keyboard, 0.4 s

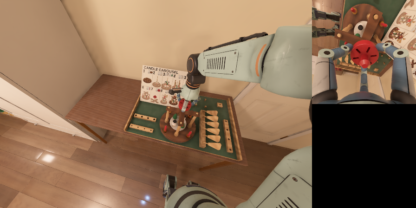R 161 466 340, 1 100 2, 39 -2 92, 63, tips 0 -38 146, 35 20 146, -34 20 146. Base. Camera 743, 0 81 59, 100 0 0

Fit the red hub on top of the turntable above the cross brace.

> f10 x15
